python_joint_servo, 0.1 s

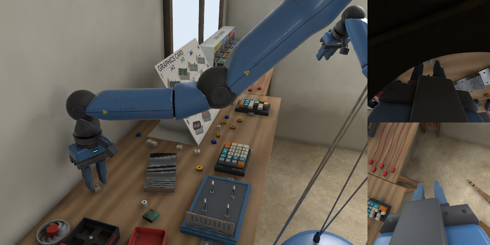R joints 29 -8 138 0 -95 0, 411 -398 191, 50 -27 -82, -48 -88 0, 28. L joints 52 38 51 0 -89 -48, 432 659 33, 0 -1 -100, 6 -100 1, 28. Torso joints 702. Base. Camera -238 895 564, 69 -56 -47, -63 -78 0
right.servo_j([0.506, -0.146, 2.409, 0.004, -1.662, -0.007])
right.gripper.move(0.028)
left.servo_j([0.902, 0.656, 0.893, 0.003, -1.553, -0.842])
left.gripper.move(0.028)
torso.move(0.702)
base.move(0.000, 0.000, 0.000)

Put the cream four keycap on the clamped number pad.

left.servo_j([0.901, 0.662, 0.853, 0.003, -1.519, -0.842])
